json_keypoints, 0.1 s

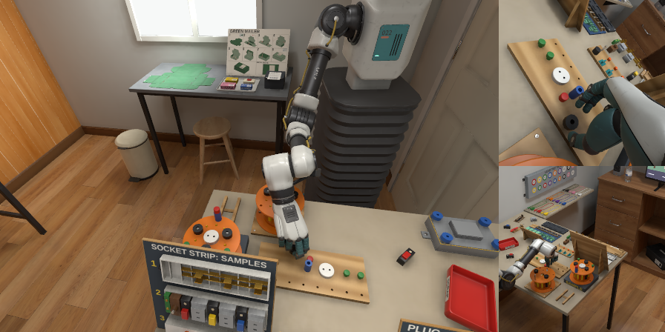R 577 -318 57, -1 1 -100, 94 34 -1, 39, tips 15 20 125, 24 74 125, 6 74 126, -10 40 66, -21 39 60. Base. Camera 978 -398 685, -76 -6 -65, -5 100 -4
{"arm": {"points": [578.4, -319.3, 176.6, 549.3, -328.1, 56.9, 604.5, -308.2, 56.4], "thumb": [14.6, 20.0, 124.6], "index": [23.8, 73.7, 125.5], "middle": [6.1, 73.6, 125.5], "ring": [-10.0, 39.8, 65.8], "little": [-21.4, 38.7, 59.9]}, "base": [0.0, 0.0, 0.000]}

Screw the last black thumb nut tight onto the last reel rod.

{"arm": {"points": [578.8, -318.7, 167.7, 550.0, -327.6, 47.9, 605.3, -307.9, 47.5], "thumb": [14.7, 19.8, 124.6], "index": [23.8, 73.4, 125.4], "middle": [6.1, 73.7, 125.5], "little": [-21.2, 38.6, 60.0]}, "base": [0.0, 0.1, 0.000]}
